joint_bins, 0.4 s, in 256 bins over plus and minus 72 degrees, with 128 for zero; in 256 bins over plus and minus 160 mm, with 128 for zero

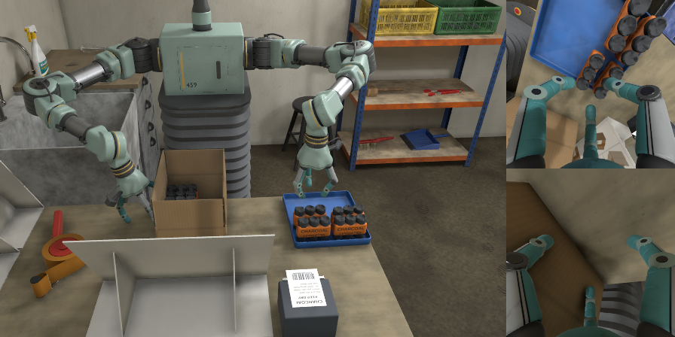R joints 86 45 -104 103 -106 69 7, 487 -170 899, 1 31 -95, -88 -46 -16, 120, tips 0 -68 146, 58 34 147, -59 34 147. L joints 105 45 -115 90 -106 91 77, 538 301 994, -1 0 -100, 45 89 0, 53, tips 0 34 146, 30 -17 147, -30 -17 146. Torso joints 409. Base. Camera 1539 57 1695, -85 7 -53, 7 100 0

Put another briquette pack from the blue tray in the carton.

128 128 128 128 128 128 128 216 128 128 128 128 128 128 128 128 128 119 127 129 126 125 120 133 95 128 128 128 128 128 128 128 128 128 128 128 128 128
